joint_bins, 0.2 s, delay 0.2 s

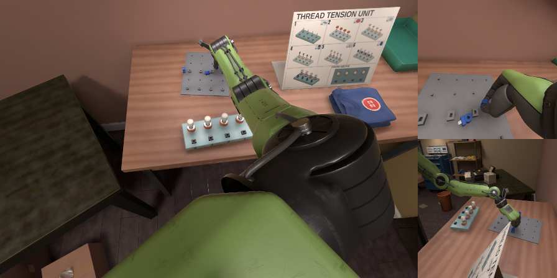R joints 41 31 38 -49 64, 636 -542 46, 28 9 -95, 31 -95 0, 0, tips 15 37 124, 16 56 125, 6 44 63, -10 42 56. Torso joints 744. Base. Head -40 62. Camera 100 -42 680, 36 -30 -88, -64 -77 0

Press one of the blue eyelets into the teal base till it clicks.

108 132 182 86 144 0 128 129 128 128 127 128 128 128 128 128 128 128 128 128 128 128 128 128
